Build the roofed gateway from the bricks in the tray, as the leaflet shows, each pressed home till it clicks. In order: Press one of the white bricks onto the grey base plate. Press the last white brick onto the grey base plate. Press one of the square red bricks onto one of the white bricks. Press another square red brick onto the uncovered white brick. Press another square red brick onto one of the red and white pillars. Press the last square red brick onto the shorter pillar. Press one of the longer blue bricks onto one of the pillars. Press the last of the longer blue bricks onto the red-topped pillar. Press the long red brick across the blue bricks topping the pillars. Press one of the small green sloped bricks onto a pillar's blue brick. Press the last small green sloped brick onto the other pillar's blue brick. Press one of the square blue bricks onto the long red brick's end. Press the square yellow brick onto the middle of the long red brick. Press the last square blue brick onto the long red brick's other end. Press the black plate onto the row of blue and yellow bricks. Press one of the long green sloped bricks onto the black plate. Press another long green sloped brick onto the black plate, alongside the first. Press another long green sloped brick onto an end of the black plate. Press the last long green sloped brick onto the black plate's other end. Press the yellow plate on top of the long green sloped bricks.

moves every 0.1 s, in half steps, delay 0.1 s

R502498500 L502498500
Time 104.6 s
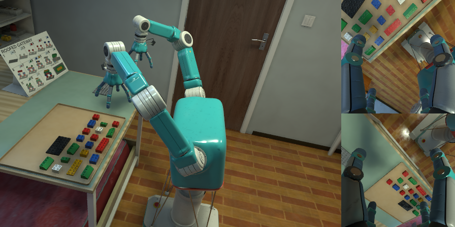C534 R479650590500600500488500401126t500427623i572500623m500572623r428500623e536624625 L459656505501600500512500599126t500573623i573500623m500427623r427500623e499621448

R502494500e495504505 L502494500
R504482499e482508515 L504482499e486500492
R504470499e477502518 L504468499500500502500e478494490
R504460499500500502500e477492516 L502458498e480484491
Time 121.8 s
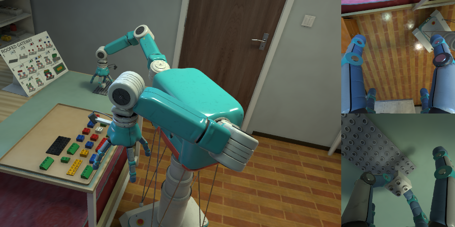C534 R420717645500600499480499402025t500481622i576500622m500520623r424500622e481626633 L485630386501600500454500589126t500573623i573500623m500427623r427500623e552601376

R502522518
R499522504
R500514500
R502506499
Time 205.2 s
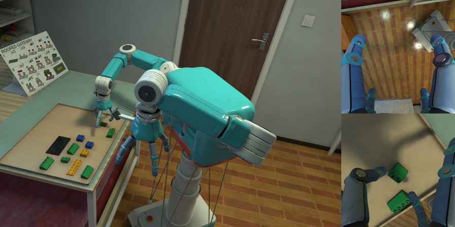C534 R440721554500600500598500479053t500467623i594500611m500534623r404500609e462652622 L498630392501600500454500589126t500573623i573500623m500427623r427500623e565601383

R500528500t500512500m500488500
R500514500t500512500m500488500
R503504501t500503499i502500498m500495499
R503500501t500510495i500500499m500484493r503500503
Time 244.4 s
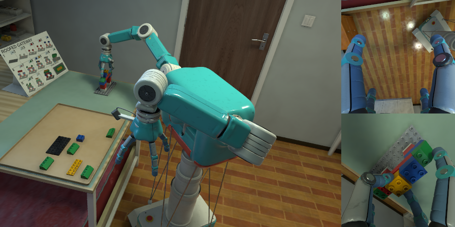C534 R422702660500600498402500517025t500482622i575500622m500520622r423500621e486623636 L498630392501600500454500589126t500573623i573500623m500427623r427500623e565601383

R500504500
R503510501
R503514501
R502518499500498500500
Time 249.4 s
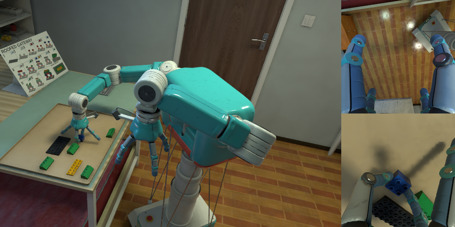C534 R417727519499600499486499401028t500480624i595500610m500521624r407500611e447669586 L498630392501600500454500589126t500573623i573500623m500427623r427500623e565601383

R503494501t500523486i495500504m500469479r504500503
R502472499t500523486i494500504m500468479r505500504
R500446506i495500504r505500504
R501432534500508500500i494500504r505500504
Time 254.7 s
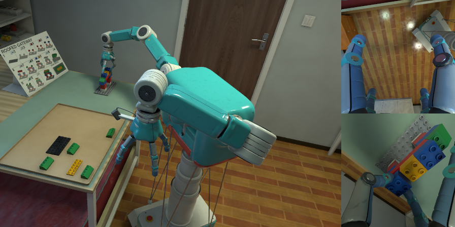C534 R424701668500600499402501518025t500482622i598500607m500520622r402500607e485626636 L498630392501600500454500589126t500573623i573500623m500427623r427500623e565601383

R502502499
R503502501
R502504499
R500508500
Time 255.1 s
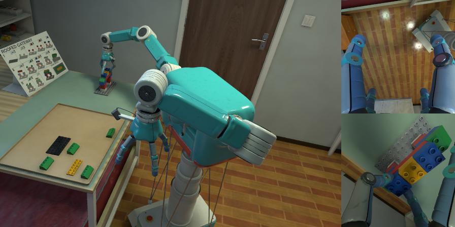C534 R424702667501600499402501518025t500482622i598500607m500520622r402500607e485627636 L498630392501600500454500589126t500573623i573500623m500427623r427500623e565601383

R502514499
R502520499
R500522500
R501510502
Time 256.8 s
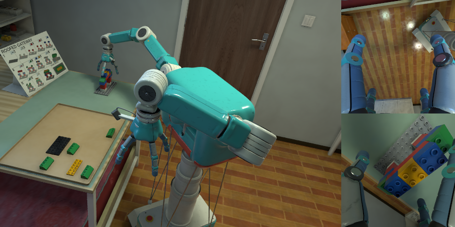C534 R424704667501600499402501518123t500430624i596500608m500567625r404500608e484628636 L498630392501600500454500589126t500573623i573500623m500427623r427500623e565601383

hold
R503484501t500510500m500492499
R502458499t500513500m500488500
R497442480
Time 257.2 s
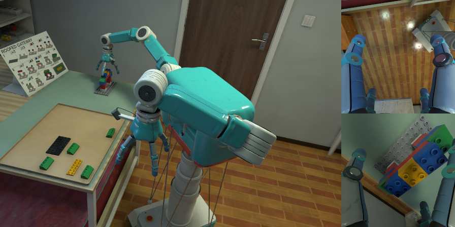C534 R424703667501600499402501518126t500430624i596500609m500570624r404500608e485627636 L498630392501600500454500589126t500573623i573500623m500427623r427500623e565601383

R491446444t500508499m500490499
R484460410t500506499m500490499
R480480386t500505500m500489500
R478494374t500505500m500488500
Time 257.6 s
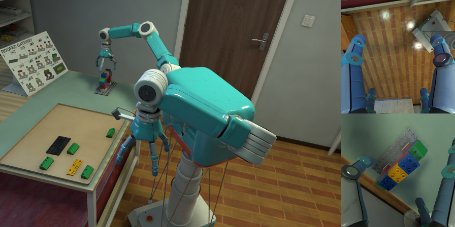C534 R422693657501600499402501518099t500444623i596500609m500556623r404500608e488620635 L498630392501600500454500589126t500573623i573500623m500427623r427500623e565601383

R477500371t500506500m500488498
R477504371500498500500t500507500m500488495
R478508368t500508500m500488491
R477512371t500508499m500487490
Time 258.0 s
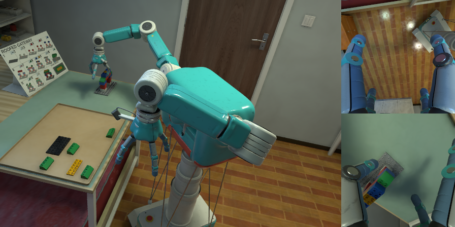C534 R417693629501600499401501517078t500450623i596500609m500541621r404500608e486620635 L498630392501600500454500589126t500573623i573500623m500427623r427500623e565601383

R478514372t500508497m500489493
R478518372t500509493m500489496
R480518372t500511491m500490499e437568471
R480518372t500512491m500489499e433564457
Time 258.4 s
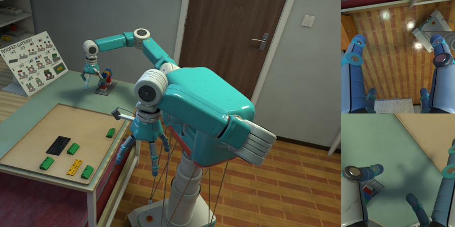C534 R412696601501600499401501517053t500461620i596500609m500527612r404500608e477633633 L498630392501600500454500589126t500573623i573500623m500427623r427500623e565601383

R478518372t500509495m500494500e431562445
R478520372500498500500t500507498m500495500
R478520374t500505499m500497500
R480518372t500505500
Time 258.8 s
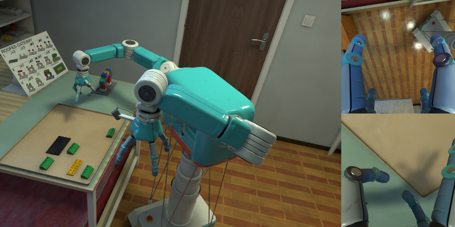C534 R407701573501600499401501517031t500474612i596500609m500518611r404500608e462647621 L498630392501600500454500589126t500573623i573500623m500427623r427500623e566601383

R480518372501500502500t500507500
R480518374t500506500
R480518372t500505500
R478518374t500501499m500498499
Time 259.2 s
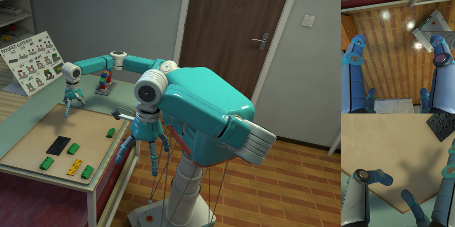C534 R402705546501600500401501516022t500481612i596500609m500516611r404500608e449656601 L498630392501600500454500589126t500573623i573500623m500427623r427500623e566601383

R478520372t500502498i498500502m500494497r503500503
R481524382t500501500i500500499m500501500r499500500
R484526398499498503500m500502501
R487524418i501500499r499500499
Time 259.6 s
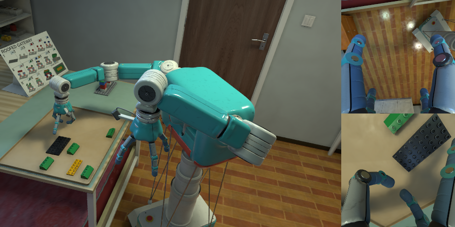C534 R398710519501600500401501517016t500484610i596500609m500513610r405500609e444660575 L498630392501600500454500589126t500573623i573500623m500427623r427500623e566601383

R491520442i503500497
R496514463501500502500i503500497
hold
Ri502500498
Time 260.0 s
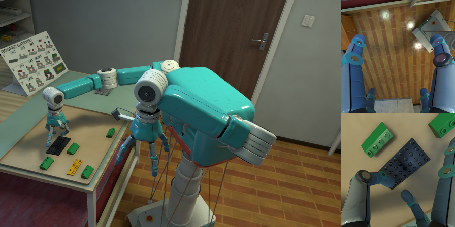C534 R395715505501600500401501516019t500484611i594500610m500516611r405500610e444662558 L498630392501600500454500589126t500573623i573500623m500427623r427500623e566601383

hold
Ri502500498
R500516500
R499550498
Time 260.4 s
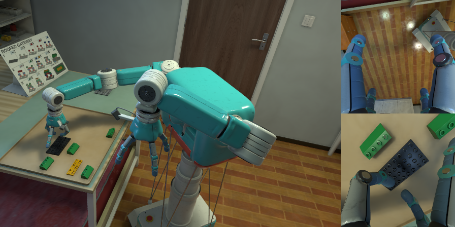C534 R395715505500600500401500516019t500484611i594500611m500516611r405500610e444662558 L498630392501600500454500589126t500573623i573500623m500427623r427500623e565601383

R501566497i502500498e509524489
R502552499e508518493
R502530499i502500498
R503518501498500501500i502500498
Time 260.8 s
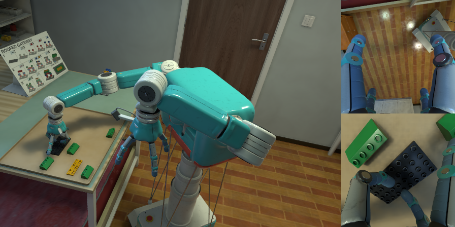C534 R395727504500600500401500516019t500484611i593500612m500516611r405500610e446666556 L498630392501600500454500589126t500573623i573500623m500427623r427500623e565601383

R501512502
R501510502i499500501
Ri499500501
Ri499500501
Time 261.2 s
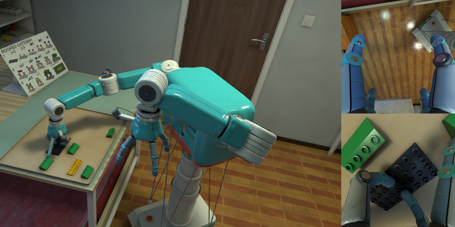C534 R395730504500600498401500516019t500484611i595500610m500516611r405500610e446667556 L498630392501600500454500589126t500573623i573500623m500427623r427500623e565601383

R503504501i500500499
hold
hold
hold
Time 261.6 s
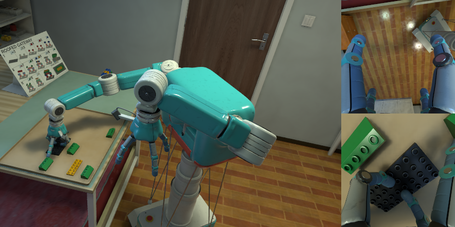C534 R395730504500600498401500516019t500484611i596500608m500516611r405500610e446668556 L498630392501600500454500589126t500573623i573500623m500427623r427500623e565601383

Rt500505500i500500499m500495500
hold
Rt500505500m500495500
Rt500506499m500500499
Rt500506499
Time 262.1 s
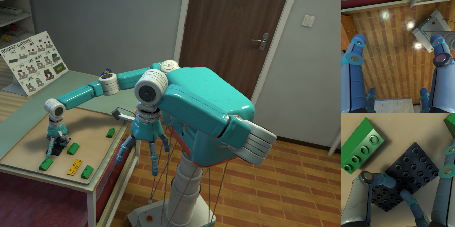C534 R395730504500600498401500516015t500486612i596500609m500515613r405500610e446668556 L498630392501600500454500589126t500573623i573500623m500427623r427500623e565601383

Rt500507498
R503502503t500507498
Rt500507498
R501502504t500507498m500497498
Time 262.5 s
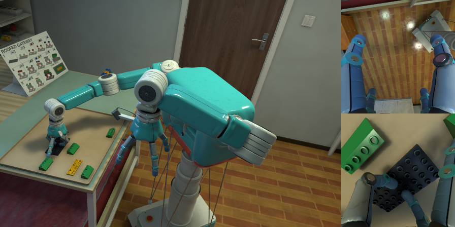C534 R395730504500600498401500516015t500490613i596500609m500518613r405500610e446668556 L498630392501600500454500589126t500573623i573500623m500427623r427500623e565601383

Rt500504497i501500500m500493497r499500499
Rt500505495i499500501m500489494r501500501
Rt500507493i495500504m500486492r504500504
Rr506500505
Ri495500504r506500505
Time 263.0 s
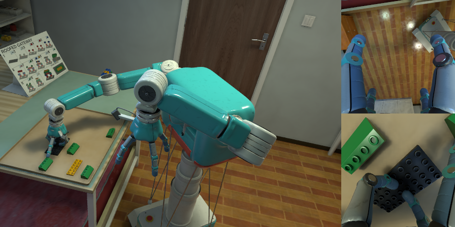C534 R395730504500600498401500516014t500491613i597500608m500519613r406500611e446668556 L498630392501600500454500589126t500573623i573500623m500427623r427500623e565601383

Rr505500504
Rr505500503
hold
R503500503
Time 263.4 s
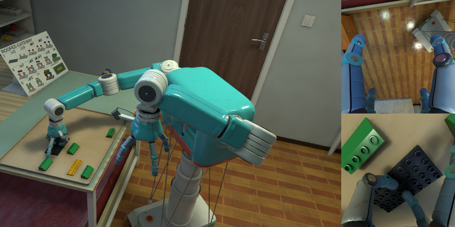C534 R395730504500600498401500516014t500491613i597500608m500519613r414500617e446668556 L498630392501600500454500589126t500573623i573500623m500427623r427500623e565601383

R503496503r505500503
R503492503
R501488502r506500503
R501482502i495500504
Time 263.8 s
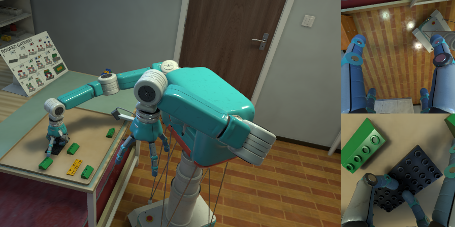C534 R395729504500600499401500516014t500491613i595500609m500519613r419500619e446667556 L498630392501600500454500589126t500573623i573500623m500427623r427500623e565601383

R503474501i495500504r503500501
R503458508i495500504r503500501
R504442518i495500504r503500501
R507436546i494500504
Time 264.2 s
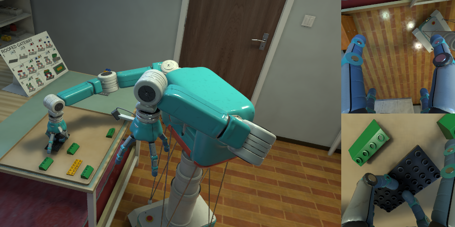C534 R395723505500600499401500516014t500491613i589500614m500519613r423500621e445665557 L498630392501600500454500589126t500573623i573500623m500427623r427500623e565601383

R516444585
R520456616i494500503
R522464626499502498500i494500503
R522466628i494500503e521476624
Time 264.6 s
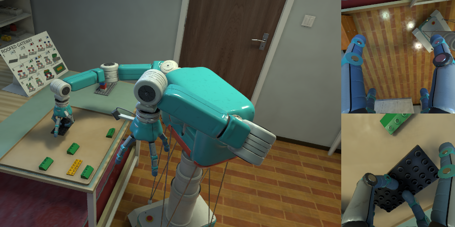C534 R398712524499600499401500516014t500491613i583500618m500519613r425500622e444662577 L498630392501600500454500589126t500573623i573500623m500427623r427500623e565601383

R522466628
R521466628i496500502
R521468628
R522468628
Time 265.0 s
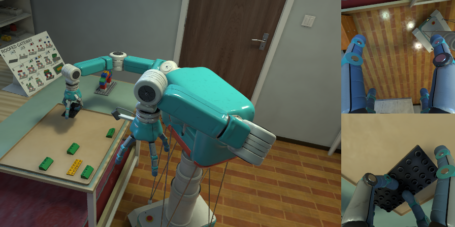C534 R403705552500600499401500517014t500491613i578500621m500519613r425500622e450656603 L498630392501600500454500589126t500573623i573500623m500427623r427500623e565601383

R522466628
R520466626501500497500
R521466628
R522468626
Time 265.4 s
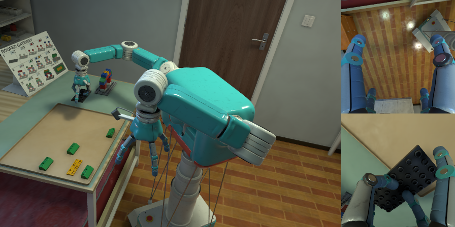C534 R407699579501600500401501517014t500491613i576500621m500519613r425500622e462647622 L498630392501600500454500589126t500573623i573500623m500427623r427500623e565601383

R522468628
R521468628
R521470630
R521476630
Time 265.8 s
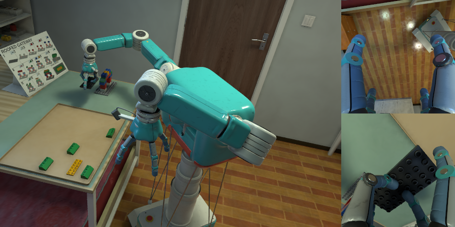C534 R411693607501600500401501516014t500491613i576500621m500519613r425500622e476633633 L498630392501600500454500589126t500573623i573500623m500427623r427500623e565601383

R521482630
R521486630500502500500
R522492632
R521500624
